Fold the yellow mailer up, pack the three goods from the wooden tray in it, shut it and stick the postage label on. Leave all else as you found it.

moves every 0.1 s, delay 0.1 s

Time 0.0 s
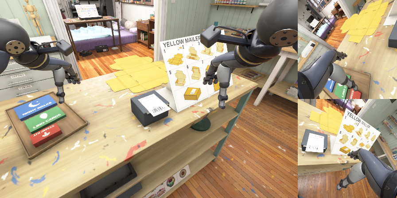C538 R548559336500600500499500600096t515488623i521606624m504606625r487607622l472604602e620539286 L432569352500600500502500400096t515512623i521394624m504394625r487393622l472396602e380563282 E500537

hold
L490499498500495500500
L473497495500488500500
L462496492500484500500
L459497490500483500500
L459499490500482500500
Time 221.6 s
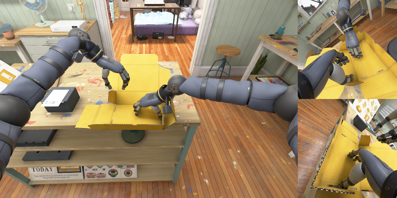C542 R501625358500600508403498523096t513489623i521601625m504604624r487597622l472598606e592562312 L466594373500600495400499493044t515482624i521423625m504423626r487422622l473420609e413568308 E499542

R519511499t502502500i500494501m500489501 L510501500499499500500
R512511499498499498500t502504501i500493501m500488502
Rt502505501m500488501
Rt502506501i500494501m500489501 L500501502
Rt502508501 L500501502
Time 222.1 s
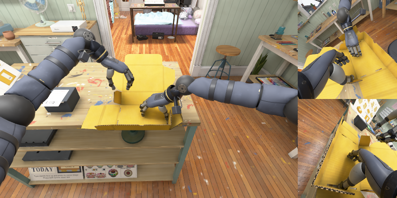C542 R507625358499600508402497521095t514489623i521598625m503600625r487597622l472598606e597562310 L470595373500600493400499492046t515484625i521423626m504423625r487422622l473420609e415568309 E499542

Rt503509502i501494501m501489501 L491506504500501500500
Rt503509502 L477513506500503500500t500498500i500502500m500502500r500502500l500501500
Rt503509502 L476519506t500496500m500501500r500503500l500502500
Rt503510502 L486523504t500498500r500501500l500500499
Rt502511502 L496525503t500496499i500503500m500501500r500503500l500503500
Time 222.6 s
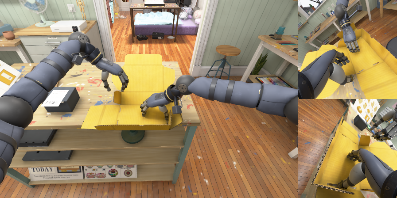C542 R507625358499600508402498521089t515492623i521596625m504595625r487597622l472598606e597562310 L463599374500600493400500494043t515482625i521424626m504424625r488423622l473421609e413569308 E499542

Rt502512502m501494501 L500526502t501487498i500507499m500504500r500505500l500505500
Rt502513502 L501526501t500496500i500504500m500505500
Rt503514502m501495501 L501524501t499500500m500501500r500505500l500505500
Rt503514502i500497501 L501517502t500490498i500507499m500504499r500504500l500504500
Rt503515502i499497501 L502508502t500498500i500504500m500505500r500504500l500504500
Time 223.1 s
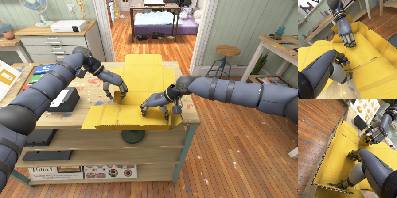C542 R507625359500600508402498522088t515493623i522596625m504595625r487597622l472598606e597562310 L462612374500600493400499494031t515475624i521430625m504428625r488429622l473427609e413576307 E499542

R502513499 L503502501t500498500i500504500r500504500l500504500
Rt503516502m500495500 L503500501t500501501i500502500m500504500r500504500l500505500
Ri499497500 L503500501t500499501i500504500m500505500r500504500l500504500
Rt503517502 L503501502t500498500i500504500r500505500l500504500
Rt503517502m501496501 L503501502t500497500i500504500m500504500r500505500l500505500
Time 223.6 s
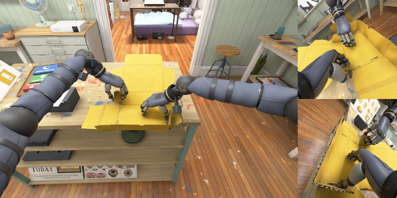C542 R507625359500600508402498521087t515494624i521596626m504595625r487597622l472598606e597562310 L463613374500600493400499494020t515471624i521436625m504434625r488435622l472434609e414577307 E499542

Rt503518502m501497501 Lt500496500i500504500m500505500r500505500l500505500
L501501502i500504500r500505500l500505500
Rt503519502 L501502502t500496500i500504500m500505500r500505500l500505500
Rm500497501 L501502502t500496500i500505500m500505500r500505500l500505500
Rt503520502 Lt500495500i500505500m500505500r500505500l500505500
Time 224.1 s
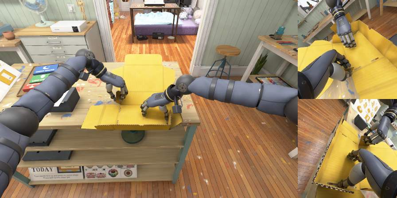C542 R507625359500600508402498521087t515494624i521596625m504596625r487597622l472598606e597562311 L464613374500600493400499494010t515467624i521442625m504441625r488443622l472441609e414577307 E499542

Ri500497500m500498501 Lt500495500i500505500m500505500r500504500l501504500
Rt503520502 Lt499500500i500504500m500505500r500501500
Rt503520502i500498501 L500502502t501484494i500507497m500503498r500504498l501503500
Rt503520502 Lt504468484i499515492m501506495r501506497
Rt503520502 Lt506457474i499520488m501509494r501507497l500503499
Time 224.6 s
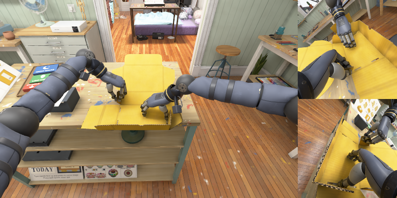C542 R508625359501600508402499521086t515495624i521596625m504597625r487597622l472598606e596562311 L464613374500600493400499494000t515463625i521449625m504448625r487447622l472447610e414577307 E499542

Rt503519502 Lt506460475l501504499
Ri500499500 Lt506461476i499522488m501511494
hold
Rt503516501 Lt506462477l502504498
Rt503515501 L498503498501500500500l501504498
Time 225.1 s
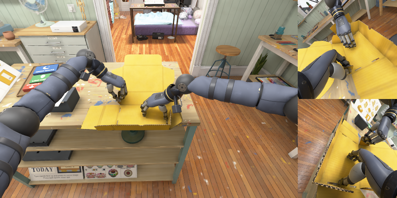C542 R508625359501600508402500521081t515500625i521596626m504597626r487597622l472598606e596562311 L464613374500600494400499495000t516460623i521449625m506448624r487447622l472448610e414577307 E499542

Rt503514501i500500499 L497506492503500500500
Rt503513501 L497510488505499500500e476509486
L497513488505499500500
Rt503512500i500501500m499497500 L497516489504499500500
Rt504511500 L498519490503499500500
